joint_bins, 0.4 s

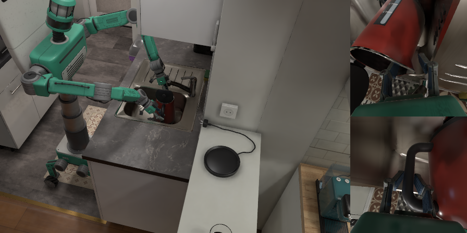R joints 90 -8 47 68 48 46 -74, 657 38 -29, 70 7 -71, -11 99 0, 24. L joints 113 18 22 91 -99 -6 95, 638 221 14, 45 -26 -86, -11 93 -34, 45. Torso joints 413. Base. Camera 1034 -1369 1480, -14 68 -72, 97 26 5

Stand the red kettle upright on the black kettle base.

128 128 128 128 128 128 128 2 128 127 126 127 133 132 124 11 128 128 128 128
